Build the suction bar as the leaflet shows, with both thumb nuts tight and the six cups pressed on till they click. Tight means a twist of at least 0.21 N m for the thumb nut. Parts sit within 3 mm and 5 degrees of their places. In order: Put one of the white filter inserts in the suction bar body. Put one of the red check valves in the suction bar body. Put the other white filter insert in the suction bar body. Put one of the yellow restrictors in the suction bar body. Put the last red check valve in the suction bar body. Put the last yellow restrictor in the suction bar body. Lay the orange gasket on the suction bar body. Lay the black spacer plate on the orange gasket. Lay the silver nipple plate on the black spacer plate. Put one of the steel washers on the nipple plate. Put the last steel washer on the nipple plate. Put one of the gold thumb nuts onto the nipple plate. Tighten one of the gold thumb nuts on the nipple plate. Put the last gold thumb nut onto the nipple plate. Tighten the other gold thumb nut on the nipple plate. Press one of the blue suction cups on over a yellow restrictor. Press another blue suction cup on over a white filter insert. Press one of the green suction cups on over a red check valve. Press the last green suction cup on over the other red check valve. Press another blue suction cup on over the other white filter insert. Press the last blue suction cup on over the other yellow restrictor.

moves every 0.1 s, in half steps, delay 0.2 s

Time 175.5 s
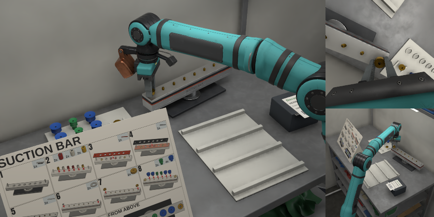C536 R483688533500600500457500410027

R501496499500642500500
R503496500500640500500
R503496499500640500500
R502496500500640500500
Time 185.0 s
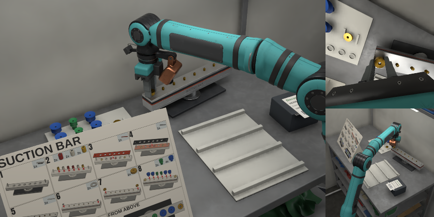C536 R483688533500600500542500591038

hold
R504496498500492500500
R503496501500456500500
R503496501500412500500
R503496501500378500500
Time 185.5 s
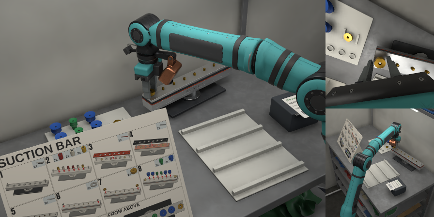C536 R483688533500600500540500592038

R504498499500362502500
R504498498500360502500
R502496498500360502500
R503496499500360500500
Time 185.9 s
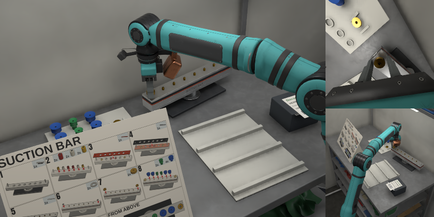C536 R483688533500600500475500597038

R502496501500360500500
R503498500501360501500
R503498500501360502500
R504498498501360502500
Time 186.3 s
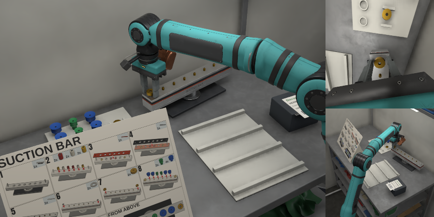C536 R483688533500600499413500549038

R504496499500358500500
R502496500500358500500
R502496500500360500500
R502498501499360502500
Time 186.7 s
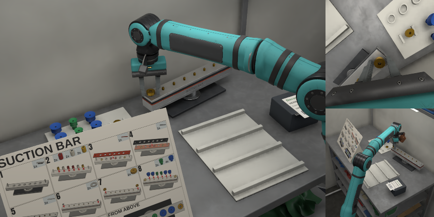C536 R483688533500600500404500471038

R503498499501360503500
R503496500500360503500
R504496500501360502500
R504496499500360500500
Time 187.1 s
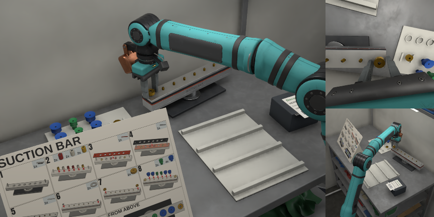C536 R483688533500600500454500411038

R504498499500360500500
R502498500500360500500
R502498500500360500500
R502496501500358500500
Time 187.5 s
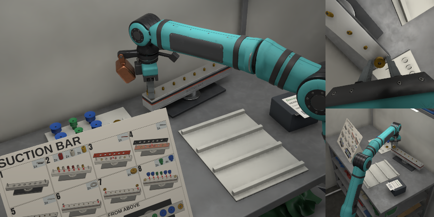C536 R483688533500600500532500405038

R503496500500358500500
R503496500500360500500
R503498498500360500500
R502498499500362500500
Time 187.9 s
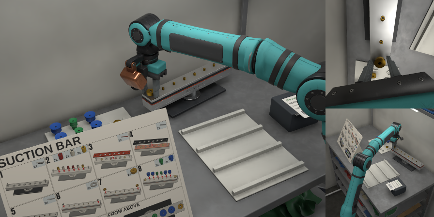C536 R483688533500600500591500458038

R502498500500392500500
R502496500500436500500
R504496501500474500500
R503496499500494500462
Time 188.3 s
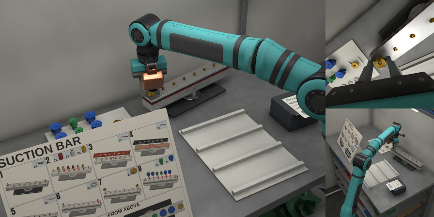C536 R483688533500600500596500529038

hold
hold
hold
hold
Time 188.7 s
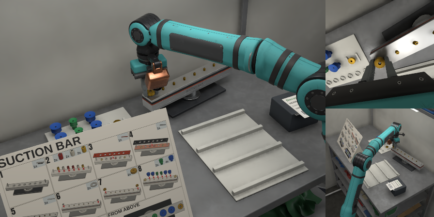C536 R483688533500600500594500535027

R503498499500532500500
R503498499500576500500
R503498499500616500500
R502498498500636500500
R502498500500640500500
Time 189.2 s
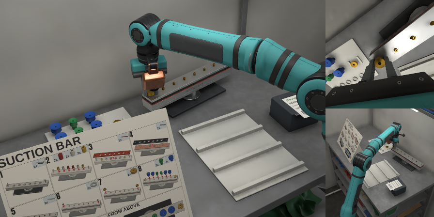C536 R483688533500600500600500503027

R502498500500642500500
R502498499500642500500
R502498499500642500500
R501498499500642500500
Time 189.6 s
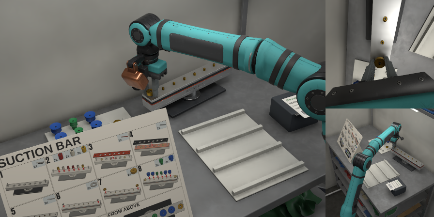C536 R483688533500600500571500430027

R501498498500642500500
R501498498500642500500
R502498500500642500500
R502498500500642500500
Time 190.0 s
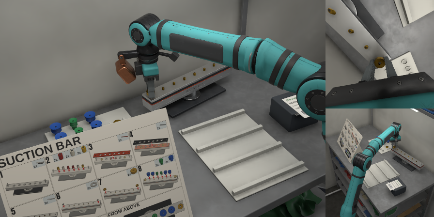C536 R483688533500600500498500400027

R502498500500642500500
R502498499500642500500
R502498499500642500500
R501498499500642500500
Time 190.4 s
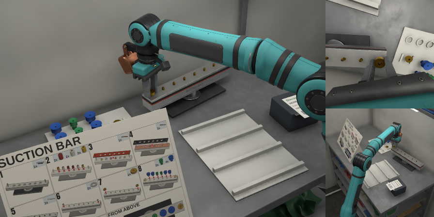C536 R483688533500600500426500433027

R503498499500642500500
R502498501500642500500
R502498500500642500500
R502498500500626500500
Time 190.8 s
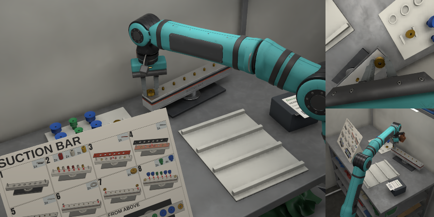C536 R483688533500600500400500508027

R502498499500604500500
R502498499500584500500
R502498499500574500500
R503498500500572500500
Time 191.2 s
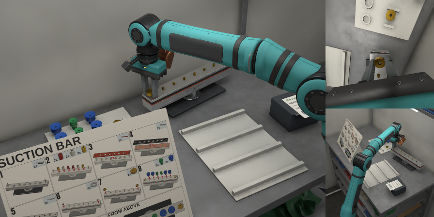C536 R483688533500600500426500567027

R503498500500570500500
R503498500500556500500
hold
hold
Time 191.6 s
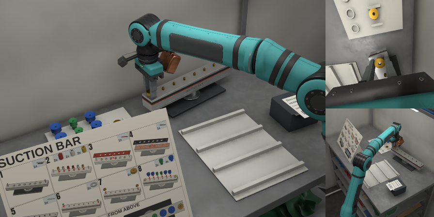C536 R483688533500600500457500590027

hold
hold
R503498499500502500513
R503500499
hold
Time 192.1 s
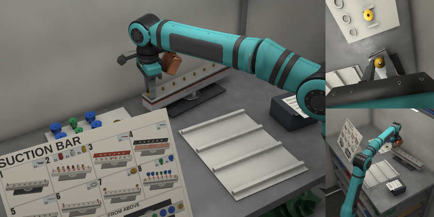C536 R483688533500600500461500592027

hold
hold
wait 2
R502468501
R500444500500494500500
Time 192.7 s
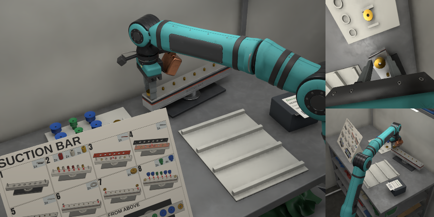C536 R483689533500600500462500592040

R492432494499468502500
R483446489500438500500
R472474485500410500500
R468496484500396500500
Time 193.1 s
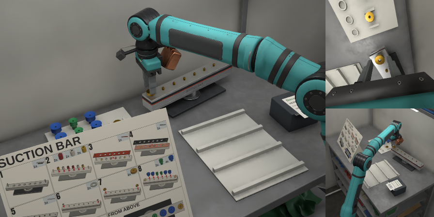C536 R482681532500600500454500589040

R467508484500388500500
R468512483499386501500
R466512482501386502500
R465514481501386502500
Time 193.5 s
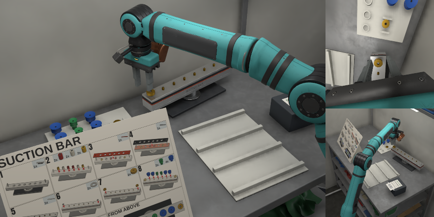C536 R477680530500600500413500549040

R466514480501386502500
R466516481500386500500
R467518482500386500500
R465518482500384502500
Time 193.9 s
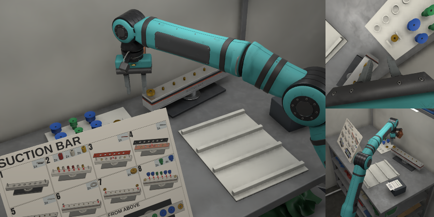C536 R471683527500600500401500485040

R468516482499384502500
R470516484499384502500
R471516485500386500500
R469518484500386500500
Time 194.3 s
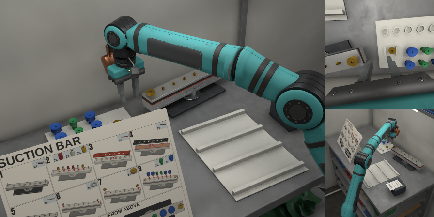C536 R465686524500600500431500427040

R470518483500386500500
R470518483498386501500
R470518483498388502500
R472524487500396502500
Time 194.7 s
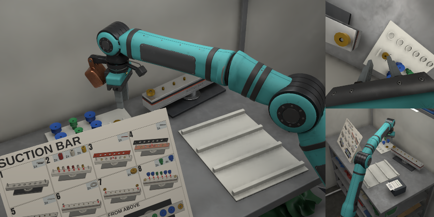C536 R459690521500600500490500401040

R479538489500424502500
R490548493500456500500
R497538497500482500500
R501520498
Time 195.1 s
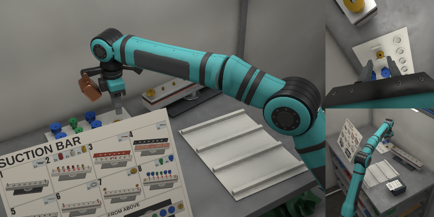C536 R455695519500600500543500410040

hold
hold
R503498499
hold
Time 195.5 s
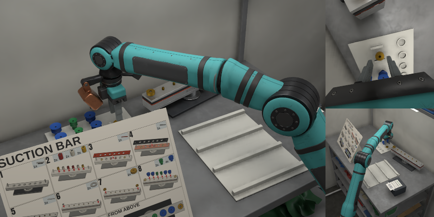C536 R454699519500600500548500412040

hold
hold
R503516499
R503534499
R503550499
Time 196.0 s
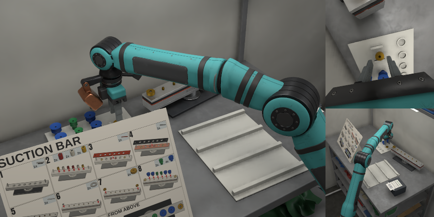C536 R454699519500600500547500412040

R503550499
R503534499
hold
hold
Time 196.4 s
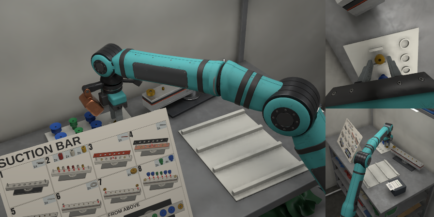C536 R454707519500600500547500412040

R504498500
hold
hold
R503496499500500500460
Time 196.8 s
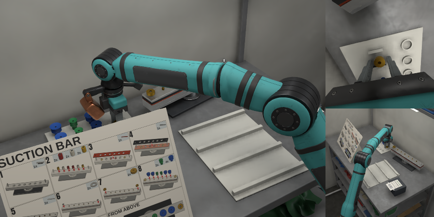C536 R454709519500600500547500412040

hold
hold
R503498499
hold
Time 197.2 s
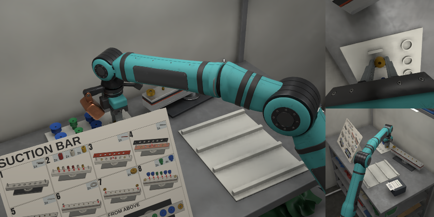C536 R454709519500600500547500412029

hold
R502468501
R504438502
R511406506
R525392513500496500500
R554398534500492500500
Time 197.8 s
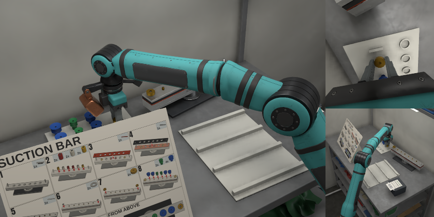C536 R454702519500600500547500412029

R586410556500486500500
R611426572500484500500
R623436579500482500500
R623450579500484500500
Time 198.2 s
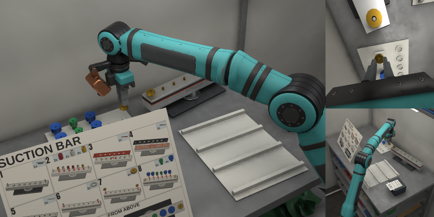C536 R466686526500600500553500415000

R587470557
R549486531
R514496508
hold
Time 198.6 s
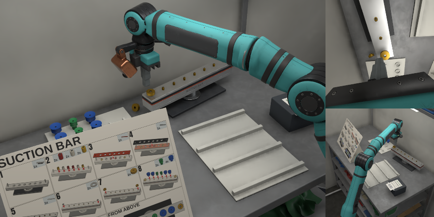C536 R481680537499600500559500419000

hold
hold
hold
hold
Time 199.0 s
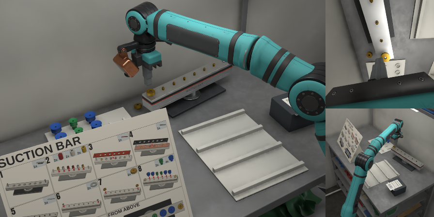C536 R481680537500600500559500419000

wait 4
R482500514500532500540
R462502529500562500540
R443512544500588500540
R442520544500590500520
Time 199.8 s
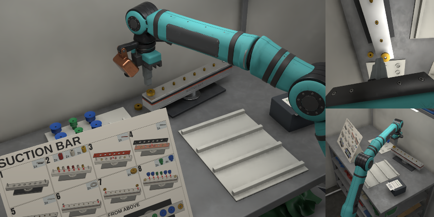C536 R480680538500600500552500415010

R458532531500568500500
R478540517500540500500
R493548505
R502550500
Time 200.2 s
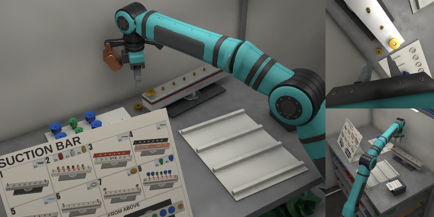C536 R471685544500600500509500400041

R502552500
R502552500
R502550500
R504546498
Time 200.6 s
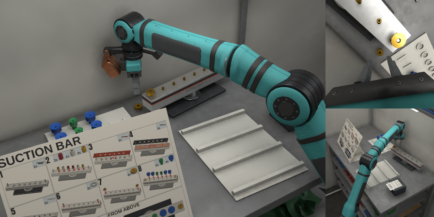C536 R471693545500600500505500400041

R504530498
hold
hold
hold
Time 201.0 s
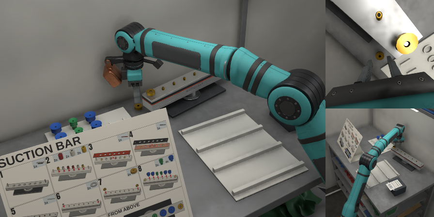C536 R471701545500600500505500400041

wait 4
R502510500
R502524500
R502536500
R502534500500502502500
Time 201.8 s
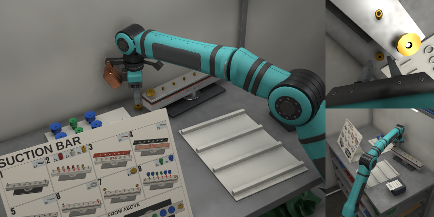C536 R471703545500600500505500400041

R502528500
R504520500
R502512500
hold
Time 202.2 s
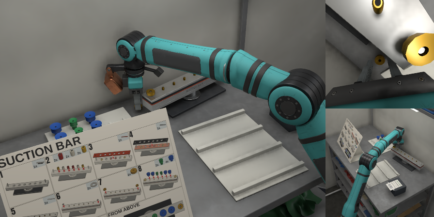C536 R470708545500600500504500400041

hold
hold
hold
R504496500500500500460
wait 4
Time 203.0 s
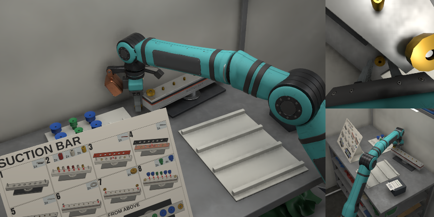C536 R471709545500600500504500400041

hold
hold
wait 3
R502480498
R502464498
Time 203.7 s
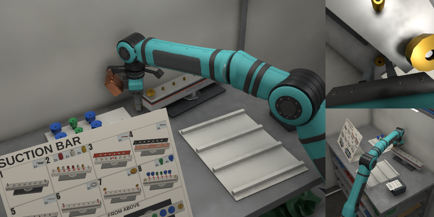C536 R471709545500600500504500400027

R502448498
R502444500
R502444500
R502444500
